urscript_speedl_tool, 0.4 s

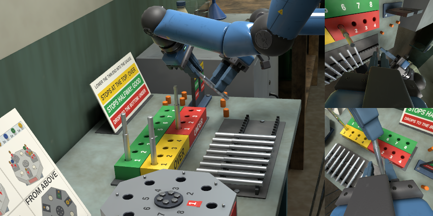R 117 532 1474, -64 73 -25, -37 0 93, 34. L 56 479 1452, 43 78 45, 43 -62 66, 12. Base. Camera 681, -3 37 93, 100 8 0

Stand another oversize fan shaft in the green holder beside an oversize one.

speedl(in_tool([-0.067, -0.070, 0.015, -0.10, -0.46, 0.48]), a=5) # right
rq_move(163) # right
speedl(in_tool([0.027, -0.127, -0.093, 0.40, 0.23, -0.03]), a=5) # left
rq_move(234) # left
set_base([0.000, 0.000, 0.000])
